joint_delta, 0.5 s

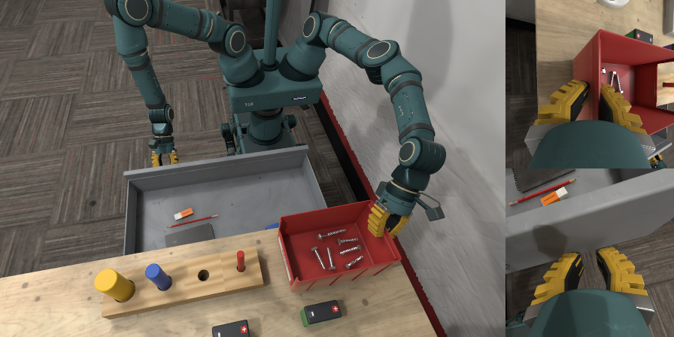R joints 53 33 -2 130 142 36 -12, 405 -465 793, 68 -9 -73, -13 -99 0, 22. L joints 5 69 37 36 141 -52 10, 837 74 1008, 49 -37 -79, -14 -93 35, 3. Torso joints 68. Camera 1029 -288 1635, -56 13 -82, 19 98 2

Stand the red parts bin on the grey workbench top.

R501500500501499501500498 L510501505514503514501497
